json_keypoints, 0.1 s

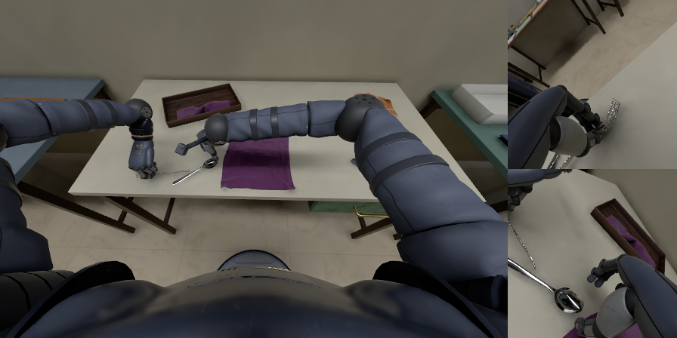R 506 159 907, 0 0 -100, 81 58 0, 55, tips 15 12 124, 24 82 125, 6 82 125, -10 41 66, -21 39 59. L 451 385 865, 0 0 -100, 99 -15 0, 0, tips 15 -39 124, 23 -51 126, 5 -53 125, -10 -42 56, -22 -42 51. Base. Head 0 57. Camera 120 0 1403, 54 0 -84, 0 -100 0
{"right": {"points": [506.1, 159.0, 1027.1, 475.0, 137.2, 907.2, 536.4, 181.2, 907.1], "thumb": [15.1, 11.7, 124.1], "index": [23.6, 81.8, 125.2], "middle": [6.4, 82.5, 125.5], "ring": [-9.7, 40.6, 65.7], "little": [-21.4, 39.0, 59.5]}, "left": {"points": [451.1, 384.7, 985.2, 461.2, 383.3, 865.2, 441.5, 386.3, 865.1], "thumb": [14.9, -39.2, 123.8], "index": [23.4, -51.0, 125.5], "middle": [5.5, -53.1, 125.0], "ring": [-10.1, -42.3, 55.9], "little": [-22.0, -41.9, 50.7]}, "base": [0.0, 0.0, 0.000], "head": [0.000, 1.001]}

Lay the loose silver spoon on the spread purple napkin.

{"right": {"points": [506.2, 158.8, 1027.1, 475.2, 137.1, 907.2, 536.3, 180.9, 907.0], "thumb": [15.2, 11.6, 124.2], "index": [23.6, 82.0, 125.2], "middle": [6.4, 82.6, 125.4], "ring": [-9.7, 40.6, 65.8], "little": [-21.2, 39.0, 59.5]}, "left": {"points": [451.2, 385.2, 985.3, 461.3, 384.0, 865.3, 441.5, 386.9, 865.2], "thumb": [17.2, -57.7, 116.2], "index": [20.4, -40.0, 120.5], "middle": [5.0, -44.6, 120.8], "ring": [-10.1, -43.3, 55.9], "little": [-21.6, -42.0, 50.5]}}
